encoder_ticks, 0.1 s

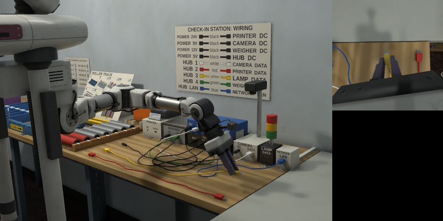R joints -21 90 92 112 -81 -59 -16, 641 -370 61, 11 -48 -87, -98 -21 0, 17. Torso joints 591. Base. Camera -360 -1030 523, 71 67 -21, 68 -73 -4
1806,3068,3097,3326,1127,1372,1871,17,591,0,0,2048

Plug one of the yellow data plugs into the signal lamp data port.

1813,3074,3103,3317,1186,1360,1742,0,592,0,0,2048
